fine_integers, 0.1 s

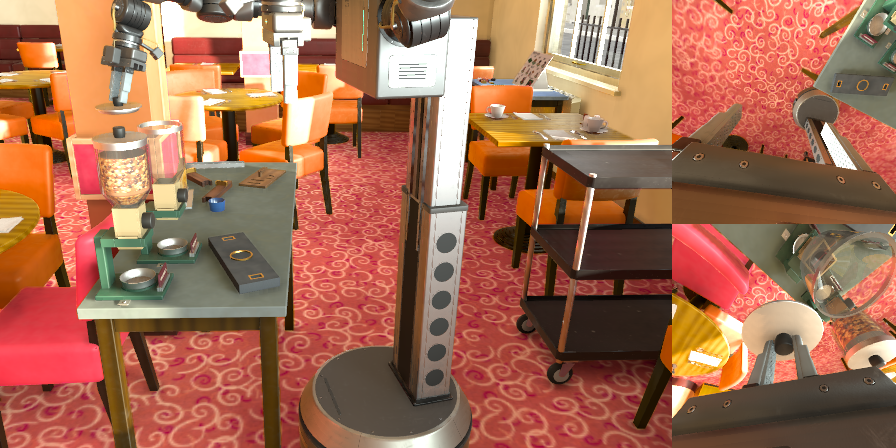R 714 -96 416, 25 22 -94, -67 74 0, 24. L 406 491 516, 0 0 -100, 0 -100 0, 110. Base. Camera 584 1456 668, -25 -89 -37, -96 27 1
71366,-9583,41612,-10211,26290,1727,2410,40550,49056,51558,31401,15,-1,11000,0,0,0

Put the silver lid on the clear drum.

67753,-7590,41588,-11091,25843,1945,2026,40553,48916,51615,31410,13,3,11000,10,0,1
